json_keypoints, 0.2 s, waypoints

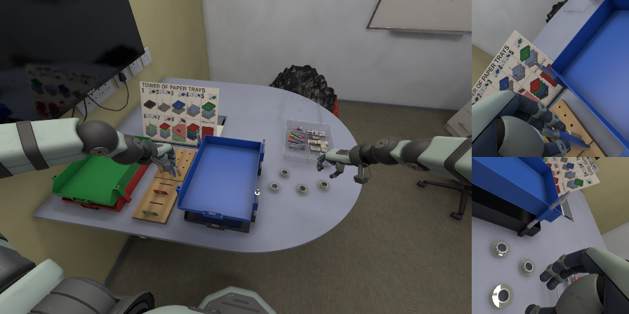R 563 -223 202, -1 0 -100, 67 75 -1, 29, tips 13 18 104, 20 60 106, 6 60 105, -9 34 55. L 468 304 233, 2 -1 -100, -100 -2 -2, 6, tips 13 -28 104, 20 -48 105, 5 -46 104, -9 -35 48. Base. Camera 131 15 707, 65 12 -75, 19 -98 0
{"right": {"points": [563.5, -222.5, 322.4, 546.4, -241.2, 202.6, 579.3, -204.5, 202.3], "thumb": [12.9, 18.5, 104.0], "index": [19.8, 60.4, 105.5], "middle": [5.6, 60.5, 105.0], "ring": [-8.6, 34.1, 55.3]}, "left": {"points": [466.0, 304.9, 353.4, 455.1, 303.6, 233.2, 480.7, 304.2, 233.6], "thumb": [12.6, -28.5, 103.8], "index": [20.0, -47.6, 105.5], "middle": [4.7, -45.7, 104.4], "ring": [-8.6, -35.1, 48.4]}, "base": [0.0, 0.0, 0.000]}

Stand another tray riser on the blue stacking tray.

{"right": {"points": [563.7, -222.8, 322.3, 546.5, -241.5, 202.4, 579.6, -204.6, 202.2], "thumb": [13.0, 18.7, 104.6], "index": [19.8, 60.6, 105.5], "middle": [5.6, 60.5, 105.1], "ring": [-8.6, 34.1, 55.4]}, "left": {"points": [436.3, 283.1, 362.7, 427.4, 281.7, 242.7, 447.4, 281.9, 242.8], "thumb": [13.7, -40.8, 99.9], "index": [18.3, -39.6, 102.5], "middle": [4.6, -40.7, 102.0], "ring": [-8.6, -35.8, 47.1]}, "base": [-0.2, -0.2, 0.000]}
